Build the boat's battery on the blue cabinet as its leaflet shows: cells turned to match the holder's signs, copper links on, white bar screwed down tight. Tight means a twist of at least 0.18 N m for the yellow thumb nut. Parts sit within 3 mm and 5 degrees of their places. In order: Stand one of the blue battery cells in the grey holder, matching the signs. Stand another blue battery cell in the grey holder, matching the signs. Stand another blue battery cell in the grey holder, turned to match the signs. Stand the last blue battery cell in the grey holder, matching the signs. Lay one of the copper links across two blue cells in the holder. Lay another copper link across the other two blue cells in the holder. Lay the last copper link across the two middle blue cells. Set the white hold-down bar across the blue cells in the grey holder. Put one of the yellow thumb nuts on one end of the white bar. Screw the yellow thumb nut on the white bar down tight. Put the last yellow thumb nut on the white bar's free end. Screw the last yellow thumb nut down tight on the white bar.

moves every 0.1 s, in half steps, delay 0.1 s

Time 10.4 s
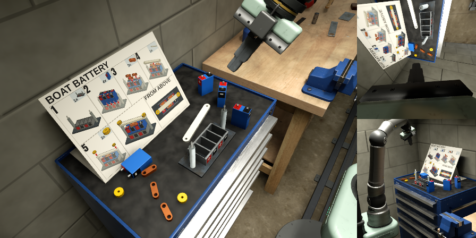C546 R523572354447585497570541441000e642541350

R491510473506500496500e486494456
R487518478506500496500e480496461
R484524481506500496500e479498464
R483530483505500493500e473498469
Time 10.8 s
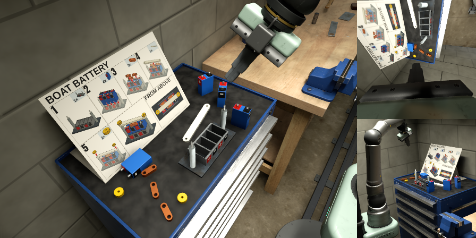C546 R521575349449586501571542443000e640540340

R481536487501502492500e469498474
R480540490501502492500
R481542493499500491500
R481544495497500490500
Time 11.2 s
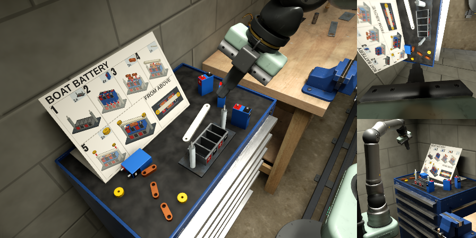C546 R516585346456590503573538443000e632540334

R481544499497500490500
R482544502496500492500e468504499
R486544503496502492500e471504509
R486546508495502492500e471506510
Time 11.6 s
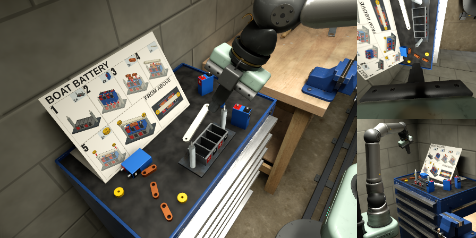C546 R513593346461592501575532442000e626541332

R487542506492502493500e471506509
R490536505494502493500e475506510
R491534507493500495500e479506511
R491532507493500495500e481504512
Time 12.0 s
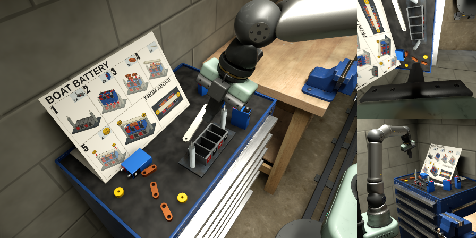C546 R510603347467594496576524440000e618542335

R494526504493502495500e482504513
R496524505493502495500e485504512
R495520507e488504510
R496516505496500499500
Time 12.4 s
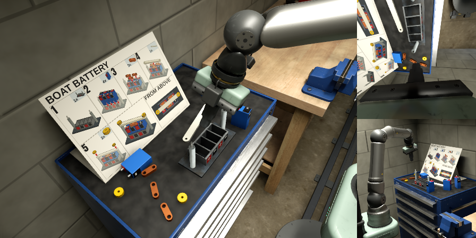C546 R509608348470595492576519438000e616543337

R499514504496500499500
R499510504496502499500
R499504502
R500502500
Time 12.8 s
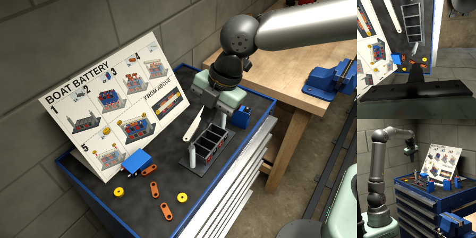C546 R508611349470595490576517437000e614544338

hold
hold
R491500501
R478502502498500499500
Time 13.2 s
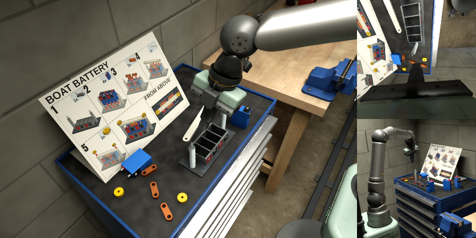C546 R508611349470595490576517437000e614544338

R451508505494500498500
R424518508493502497540
R407542510491502497540
R400562510488502498540e397560536
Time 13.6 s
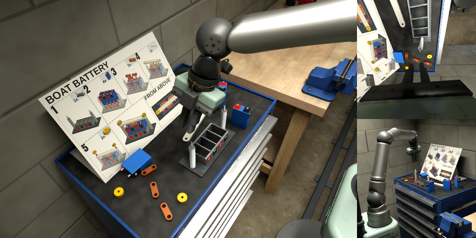C546 R495614351472595486576513436031e603548341

R398574511488502498523e394572539
R397580513491502497500
R398582511491502497500
R403582509491502497500
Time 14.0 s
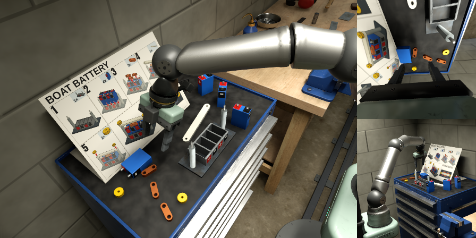C546 R470633353476594478575504434063e573570349

R424576508493500497500
R447566504496500499500
R473544503
R491524501
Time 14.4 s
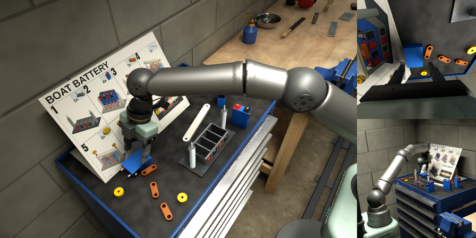C546 R458646354478594475575500434063e561586352

hold
R500502500
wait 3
R499500502
R499502502498502499500
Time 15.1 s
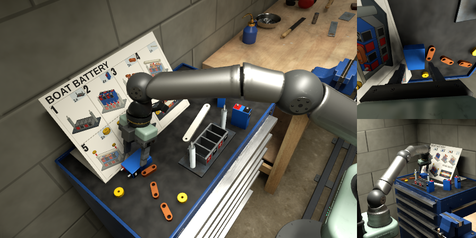C546 R457648354477594475575500434063e560588352

R499508502
R501510503
R502512501
R500510500
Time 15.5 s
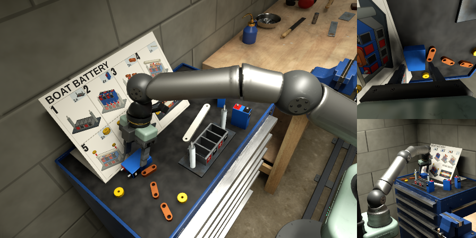C546 R457649354477594474574499433063e559588352

R500512500
R500512500
R500512500
R500512500
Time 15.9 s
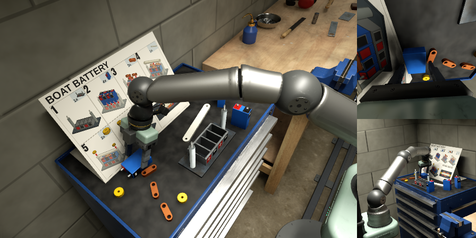C546 R457652354477594474574500433063e559589352

R500510500
R500508500
hold
R500508500
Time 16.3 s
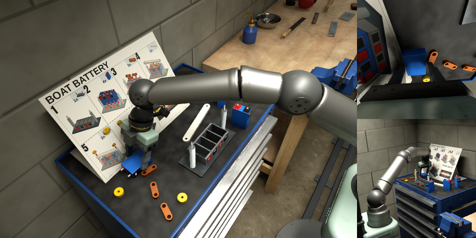C546 R457653354477594475574500433063e559588352

R500508500500500500460
R500508500500500500460
R500506500499500497490
R500506500499500497490
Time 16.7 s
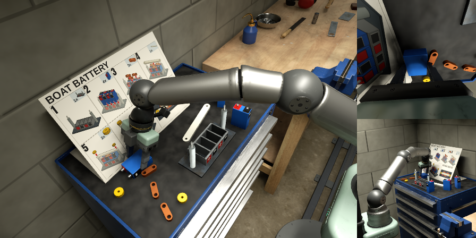C546 R457653354476594475574501433055e560588352

R500506500501500498490
hold
hold
R500506500499500497500
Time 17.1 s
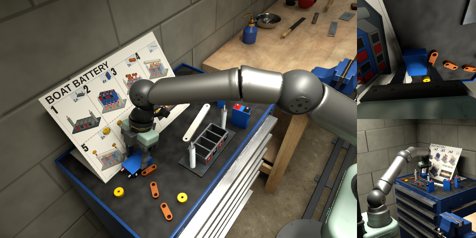C546 R457653354476594475574501433056e560588352

hold
hold
R505498504500498500500
R510488508500492500500
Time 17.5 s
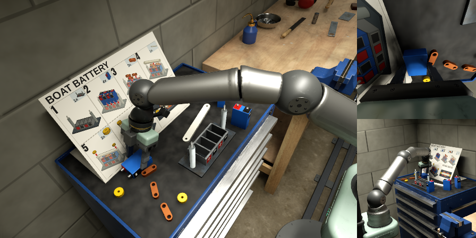C546 R457653354477594474574500433056e559589352

R524464515500482500500
R536442524500470500500
R546444532500464500500
R549464535500462500500
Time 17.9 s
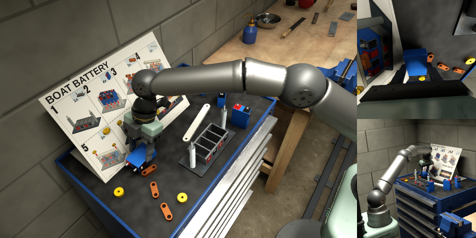C546 R462647358480594472583500444056e562585355

R551486534498460499500
R551504534498460499500
R542528531500466500500
R534538523500474500500
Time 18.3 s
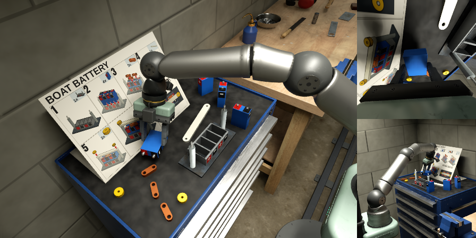C546 R473643366490594466596500471056e566582361

R520532514500484500500
R511520506500492500500
R504508501
hold
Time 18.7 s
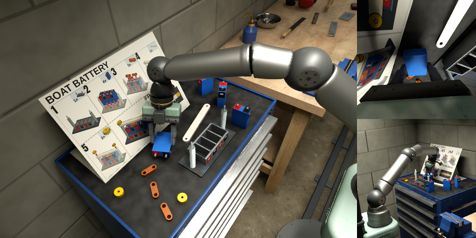C546 R478650369494594465599500485056e568582364

hold
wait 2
R500500500
R500504500
R500508500
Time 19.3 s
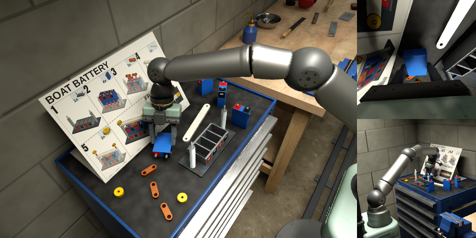C546 R478651369494594465599500485056e568582364

R500508500
R500508500
R500508500
R500506500
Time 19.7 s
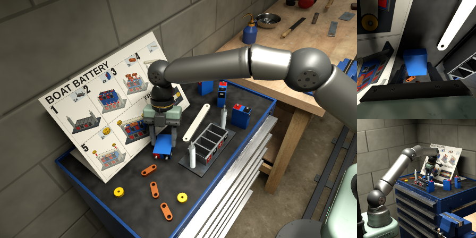C546 R478653369494594465599500485056e567583365

R500502500
hold
hold
R500502500500500500512
hold
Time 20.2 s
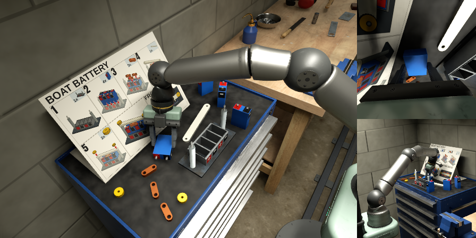C546 R478653369494594466599501485067e567583365

hold
hold
R500500500503500499500
R500500500507500498500
R501500498516500497500
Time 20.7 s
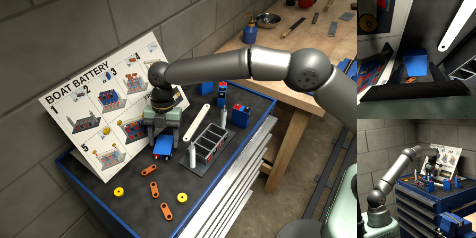C546 R478654369495594467599500485068e567583364

R500500496529500496500
R498500493541500494500
R500500494548500492500
R500502496550502491500
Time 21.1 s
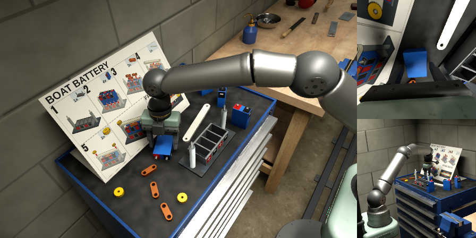C546 R478654368498600491599501485068e566579356

R500502496550502491500
R498504495550500491500
R500504496550500491500
R500506496550500491500
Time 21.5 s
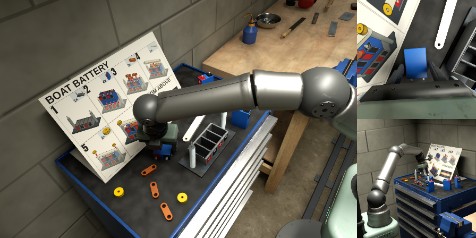C546 R478654367504596529599500484068e564579340

R500506496550500491500
R498506495548500492500
R498506495546500491500
R500506496539500493500
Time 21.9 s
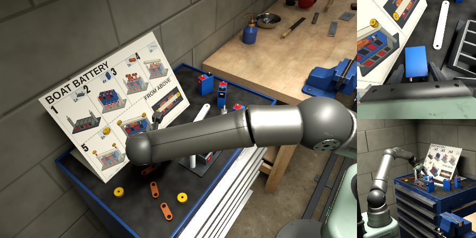C546 R478655366509578562599501484068e560584325

R500504496525500496500
R500500500511500498500
R500500500
hold
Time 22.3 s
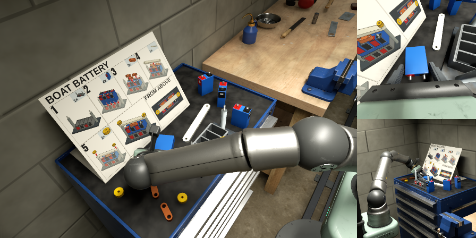C546 R477656366511567573599500484068e557590318

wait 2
R500500500500500500460
R500500500500500500460
R500500500500500500460
R500500500500500500490
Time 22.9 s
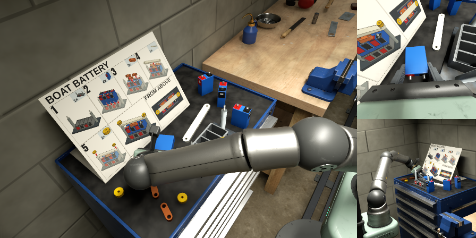C546 R478656366511567573599500484056e557590318

R500500500500500500490
R500500500500500500490
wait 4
R500490500
R502476501
R507446503495502502500
R516420504488506504500e524452526
R535408509470510506500
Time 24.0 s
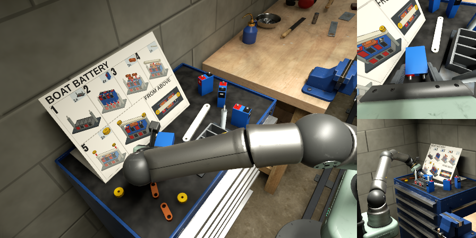C546 R478650366511568572599501484056e559587319

R554414516452516510500
R566436518441518514500
R567460516438520517500
R565480514438520522500
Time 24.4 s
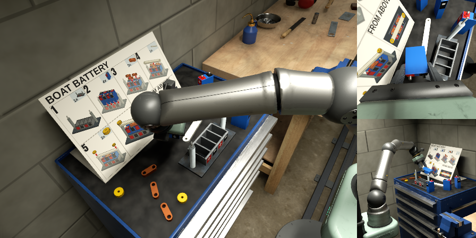C546 R489633369512589545596501473056e571569332

R565494514438522524500
R565500514439522526500
R562500517440520529500
R562496517441520532500
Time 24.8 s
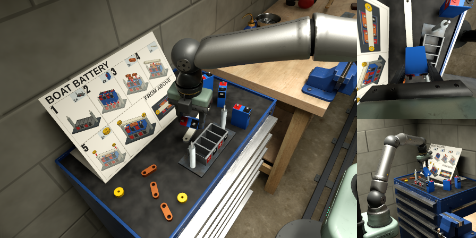C546 R504631372495600493590501456056e593553348

R561494519443520532500
R559494520447520534500
R552492520451520533500
R537494516466514524500
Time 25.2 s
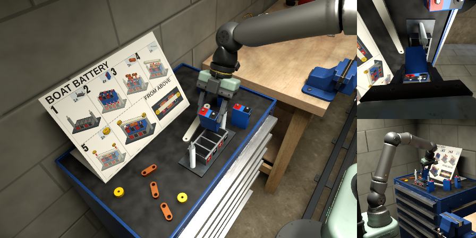C546 R516630376472587459583501444056e605549354

R520496510482508515500
R507500503
R504500501497500501500
hold
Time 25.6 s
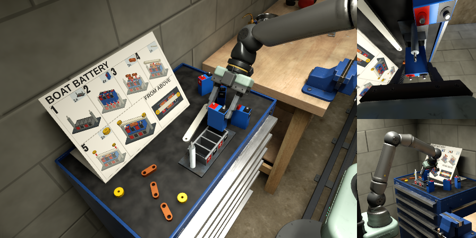C546 R521629378458574448579501438056e610548357

hold
R501508498
R501518498
R500526500498500499500
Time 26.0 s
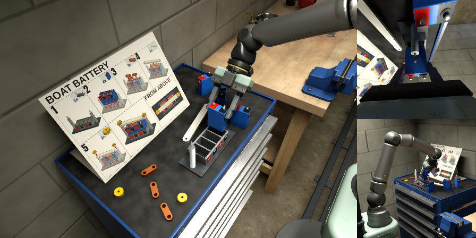C546 R521630378458574447579501438056e610548358

R500528500
R500530500
R500528500
R500526500
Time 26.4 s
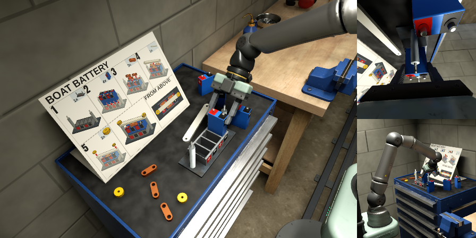C546 R521636378458574447579500438056e608549359

R500526500
R500520500
R500514500
R502508501
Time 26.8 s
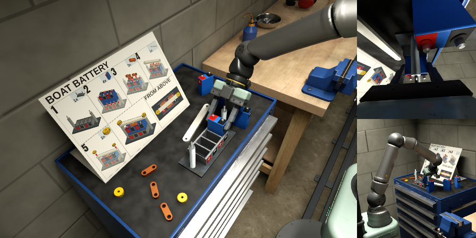C546 R521642378458574447579500438056e606551361

hold
R500498500
hold
R500500500500500500510
R500500500500500500507
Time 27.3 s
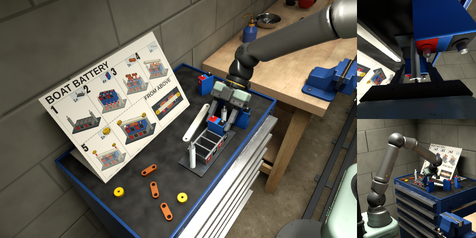C546 R521643378458574447579500438056e606551362

hold
hold
hold
hold
R500492500
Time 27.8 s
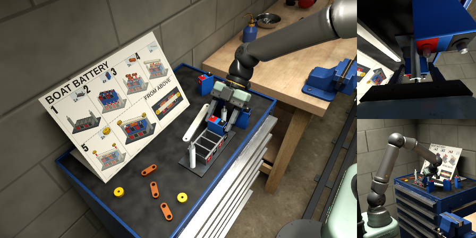C546 R521643378458574447579500438063e606551362

R500482500
R502462501501500498500
R507448505504500495500
R527452514515498488500
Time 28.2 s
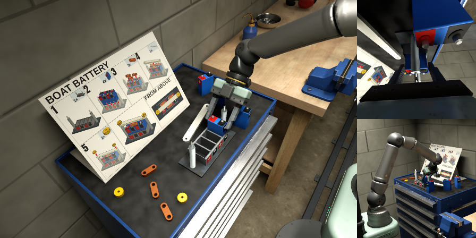C546 R521639378459574447579500438063e607550360

R545468527527496480511
R562486540533494474500
R572500548536492471500
R571504545532492476500
